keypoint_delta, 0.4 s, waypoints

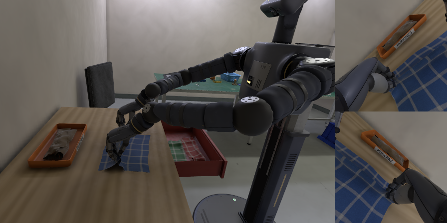R -164 431 856, -10 99 -2, -98 -10 -19, 0, tips 15 39 125, 21 52 126, 4 53 127, -13 47 122, -28 49 109. L -149 430 639, -10 99 0, 99 10 -1, 0, tips 15 -38 125, 22 -52 126, 3 -48 126, -12 -47 122, -28 -49 109. Base. Camera 1279, 3 36 93, 100 -9 0

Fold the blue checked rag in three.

R536490504475498495476494495t502519493i499490496m500494497r500500500l500501500 L537491502475498498475494498t501482493i499510496m501504498r500500500l500500500 B500500500
